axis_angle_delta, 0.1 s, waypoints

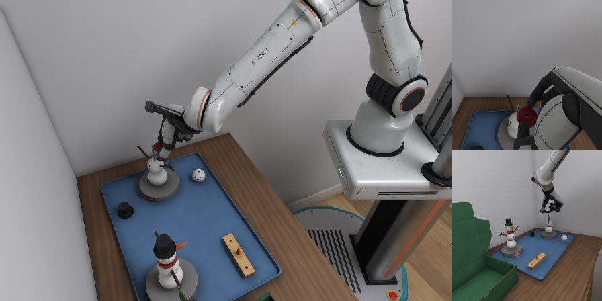R 713 59 207, 47 3 -88, 7 -100 0, 21, tips 24 37 155, 24 94 156, 9 63 92, -14 60 82, -31 58 74. Base. Camera 544 743 814, -2 -74 -67, -100 2 1

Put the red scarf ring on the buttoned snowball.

position: 2.3 -2.0 -0.4; rotation: 0.09 0.28 0.96 0.6; gripper: 0.5; thumb: 0.1 0.4 -0.1; index: 0.1 -0.4 -0.2; middle: 0.0 0.0 0.1; ring: 0.0 0.0 0.0; little: 0.0 0.0 0.0
base: 0.0 0.0 0.0
